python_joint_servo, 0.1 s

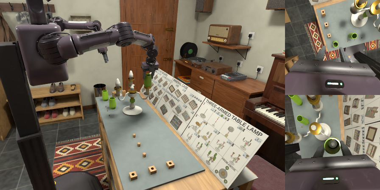R joints 103 13 -119 55 -55 35 65, 664 -65 320, 9 33 -94, 97 -24 1, 51. L joints 121 64 -120 94 -76 14 88, 530 361 369, 17 -11 -98, -53 -85 0, 46. Torso joints 879. Base. Camera -22 -1033 714, 50 76 -41, 84 -55 1
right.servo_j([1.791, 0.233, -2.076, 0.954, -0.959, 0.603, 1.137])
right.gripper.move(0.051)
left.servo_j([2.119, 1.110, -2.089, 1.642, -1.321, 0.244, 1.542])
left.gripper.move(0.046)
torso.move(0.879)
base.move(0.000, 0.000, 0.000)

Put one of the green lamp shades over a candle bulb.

right.servo_j([1.787, 0.234, -2.078, 0.953, -0.957, 0.601, 1.135])
right.gripper.move(0.068)
